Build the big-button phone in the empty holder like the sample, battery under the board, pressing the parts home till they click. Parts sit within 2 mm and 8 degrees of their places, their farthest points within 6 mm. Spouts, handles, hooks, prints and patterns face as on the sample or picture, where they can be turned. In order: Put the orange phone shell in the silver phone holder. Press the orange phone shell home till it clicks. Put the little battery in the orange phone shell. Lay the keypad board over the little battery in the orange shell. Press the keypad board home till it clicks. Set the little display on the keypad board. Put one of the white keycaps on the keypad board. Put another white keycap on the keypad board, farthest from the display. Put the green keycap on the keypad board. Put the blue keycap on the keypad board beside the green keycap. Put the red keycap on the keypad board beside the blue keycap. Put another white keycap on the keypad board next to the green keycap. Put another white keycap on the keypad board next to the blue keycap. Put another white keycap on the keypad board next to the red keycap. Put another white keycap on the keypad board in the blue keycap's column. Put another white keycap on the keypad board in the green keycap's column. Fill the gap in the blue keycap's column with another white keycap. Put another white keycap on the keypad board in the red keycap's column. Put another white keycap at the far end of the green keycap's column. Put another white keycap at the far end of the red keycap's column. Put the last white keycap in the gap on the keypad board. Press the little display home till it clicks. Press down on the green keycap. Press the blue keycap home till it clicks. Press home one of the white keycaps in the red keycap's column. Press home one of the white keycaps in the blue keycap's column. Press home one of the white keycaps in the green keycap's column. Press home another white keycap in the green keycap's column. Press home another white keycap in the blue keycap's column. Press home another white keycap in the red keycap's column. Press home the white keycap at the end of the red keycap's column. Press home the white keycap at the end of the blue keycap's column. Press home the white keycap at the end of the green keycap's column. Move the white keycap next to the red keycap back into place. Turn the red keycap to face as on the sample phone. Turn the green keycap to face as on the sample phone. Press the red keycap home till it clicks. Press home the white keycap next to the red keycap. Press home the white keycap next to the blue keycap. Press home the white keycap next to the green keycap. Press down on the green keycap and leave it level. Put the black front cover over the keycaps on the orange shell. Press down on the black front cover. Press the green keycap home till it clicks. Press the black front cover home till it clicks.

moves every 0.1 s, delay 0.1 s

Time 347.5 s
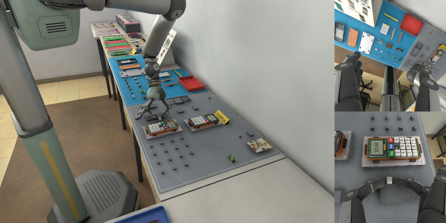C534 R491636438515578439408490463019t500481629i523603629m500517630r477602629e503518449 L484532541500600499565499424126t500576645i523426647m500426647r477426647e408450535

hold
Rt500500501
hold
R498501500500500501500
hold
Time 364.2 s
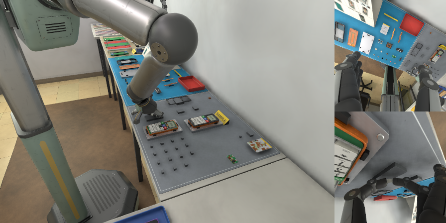C534 R481635443516584552407495538009t500485629i523595635m500512631r477596635e502525353 L484531541500600499565499424126t500576645i523426647m500426647r477426647e408451535

R499501500
R498502500
R498502500
hold
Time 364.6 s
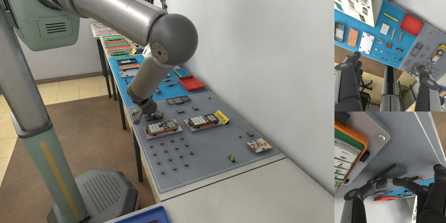C534 R481636443516584552407495538009t500485629i523595635m500512631r477596635e502526354 L484532541500600499565499424126t500576645i523426647m500426647r477426647e408451535

hold
Rt500501500i500500501m500497499
Rm500499499r500501499
Rt500499500i500499500m500501500r500501500
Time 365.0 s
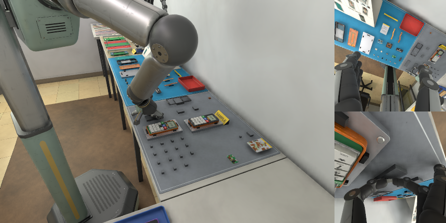C534 R481636443516584552407495538009t500485629i523597634m500512631r477596635e502526354 L484532541500600499565499424126t500576645i523426647m500426647r477426647e408451535

Ri500502498
Rt500499500i500501499m500501500r500501499
Rt500499500m500501500r500500501
Rt500497500i500501499m500502500r500501500
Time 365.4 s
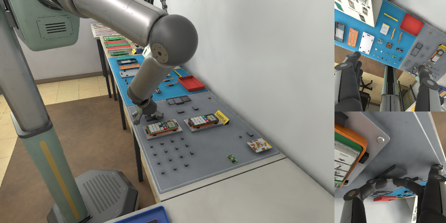C534 R481636443516584552407495538012t500484629i523594637m500513631r477596635e502526354 L484532541500600499565499424126t500576645i523426647m500426647r477426647e408451535

Rt500496500i500503498m500504500r500499501
Rt500497500m500504500r500501499
Rt500499500i500503497
Ri500504496r500503498
